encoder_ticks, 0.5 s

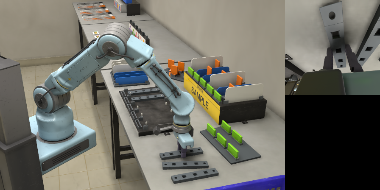R joints 78 45 21 101 -35 45 -22, 290 -472 17, 0 0 -100, -55 -83 0, 29. Torso joints 468. Base. Camera -619 -1114 765, 67 61 -42, 67 -74 -1
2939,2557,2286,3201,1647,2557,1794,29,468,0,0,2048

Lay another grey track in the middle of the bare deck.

2859,2454,2318,3296,1667,2565,1902,0,468,0,0,2048
